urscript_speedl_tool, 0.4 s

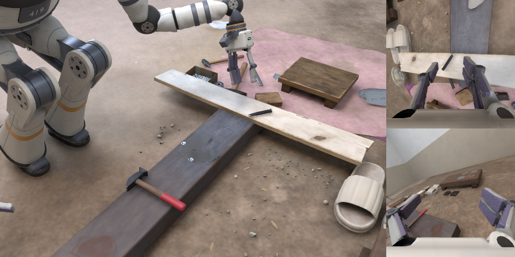R -335 613 446, 100 7 -5, -7 35 -93, 120. L 168 699 1153, 20 89 -42, -74 41 53, 55. Camera 908, 0 62 79, 100 0 0

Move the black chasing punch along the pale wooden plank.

speedl(in_tool([0.000, 0.000, 0.000, 0.00, 0.00, 0.00]), a=5) # right
rq_move(0) # right
speedl(in_tool([-0.029, -0.051, 0.083, -0.52, -0.41, 0.85]), a=5) # left
rq_move(162) # left
